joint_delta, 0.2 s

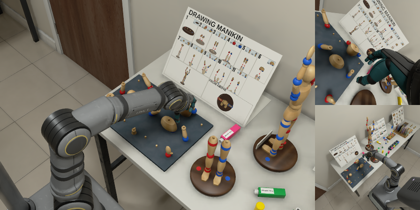R joints 33 1 27 112 14 33 -23, 496 -8 960, -1 -1 -100, 99 13 -1, 51, tips 12 8 104, 20 71 105, 6 71 105. Torso joints 453. Base. Camera -96 -493 1885, 46 47 -76, 71 -70 -1

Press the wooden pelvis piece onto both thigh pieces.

R425539528539308410771500t500500500i500500500m500500500 B500500500
